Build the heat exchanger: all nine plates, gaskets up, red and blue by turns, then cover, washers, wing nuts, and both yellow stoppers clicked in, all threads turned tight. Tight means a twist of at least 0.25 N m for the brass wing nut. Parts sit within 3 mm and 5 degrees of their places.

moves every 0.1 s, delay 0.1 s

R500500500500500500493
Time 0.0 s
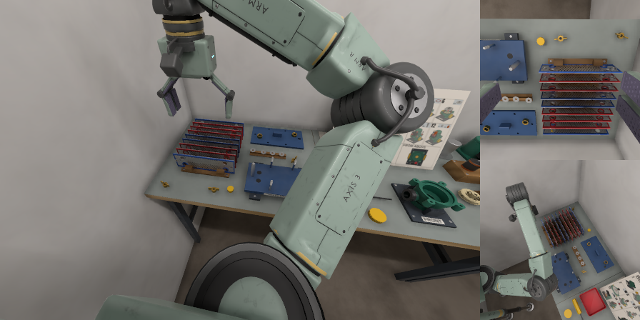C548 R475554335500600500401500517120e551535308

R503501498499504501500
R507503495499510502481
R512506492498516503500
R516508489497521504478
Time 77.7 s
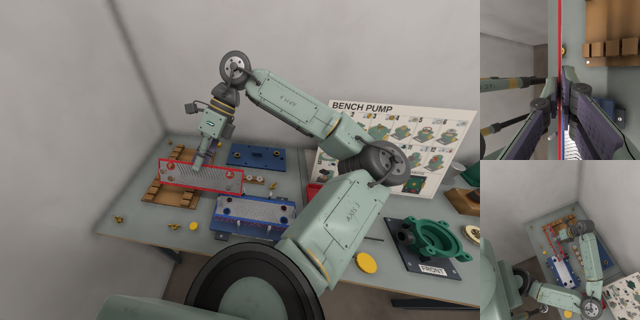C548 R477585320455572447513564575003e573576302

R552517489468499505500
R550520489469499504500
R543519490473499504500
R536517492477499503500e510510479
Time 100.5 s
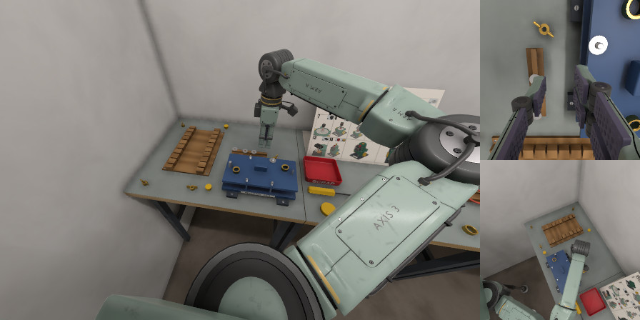C548 R519602369500600499483499401031e569547298

R488542522
R493536512
R497525506e501516506
R499515502
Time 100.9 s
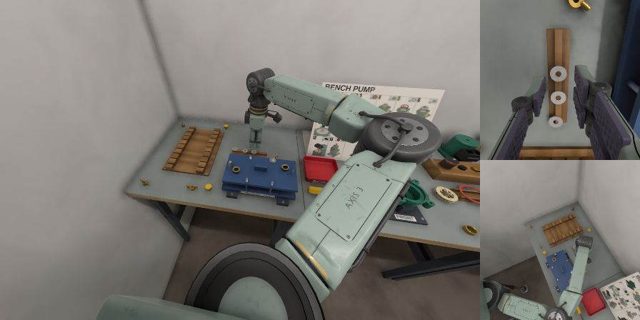C548 R514616378500600499483499401031e566553304

R500507500
hold
R500500500
hold
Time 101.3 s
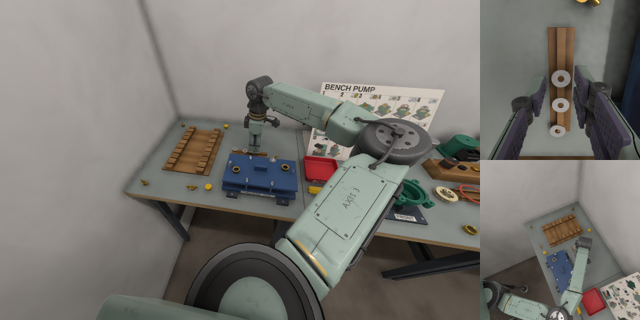C548 R514620378500600500483500401031e567556305

hold
R500504500
R500509500
R499511500
R499510500
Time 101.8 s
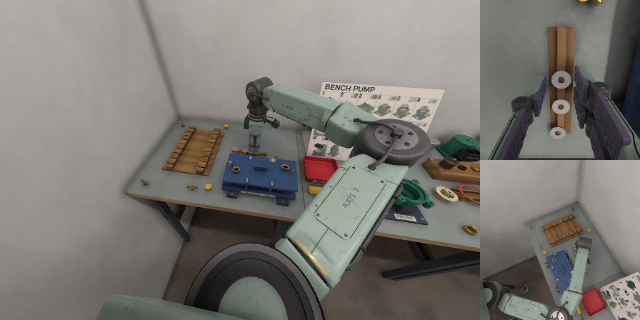C548 R514623378500600500483500401032e567557305

R499506500
hold
R500500500
R500500500500500500483
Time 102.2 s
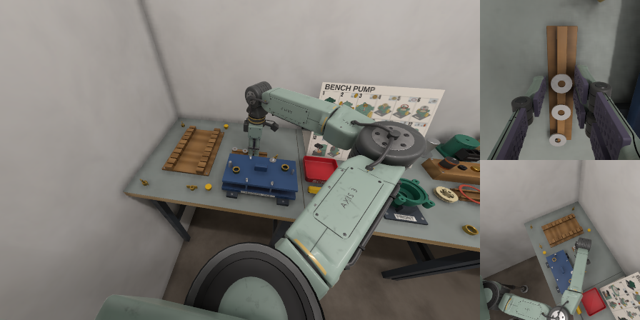C548 R514625378500600500483500401031e567558306

hold
hold
hold
hold
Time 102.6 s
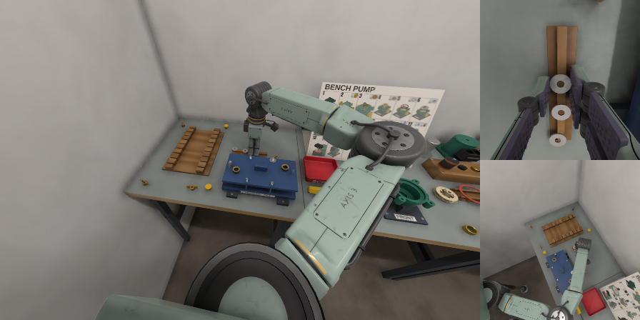C548 R514625378500600500483500401022e567558306

hold
hold
hold
R500492500
R501481499
